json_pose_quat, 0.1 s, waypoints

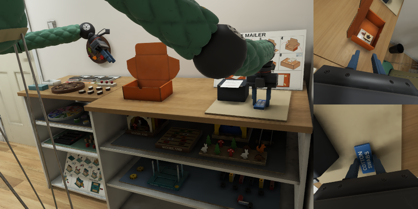R 771 -620 23, 0 0 -100, -3 -100 0, 39. L 771 140 195, 4 -64 -77, -92 -32 22, 36. Base. Camera -278 -783 400, 80 51 -33, 50 -86 -9
{"right": {"position": [0.771, -0.620, 0.023], "rotation": [0.001, 1.000, -0.013, -0.001], "gripper": 0.039}, "left": {"position": [0.771, 0.140, 0.195], "rotation": [0.274, 0.786, -0.516, 0.204], "gripper": 0.036}, "base": [0.000, 0.000, 0.000]}

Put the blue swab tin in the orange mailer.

{"right": {"position": [0.770, -0.620, 0.028], "rotation": [0.001, 1.000, -0.007, -0.001], "gripper": 0.035}, "left": {"position": [0.771, 0.141, 0.195], "rotation": [0.270, 0.789, -0.513, 0.206]}, "base": [0.000, 0.000, 0.001]}
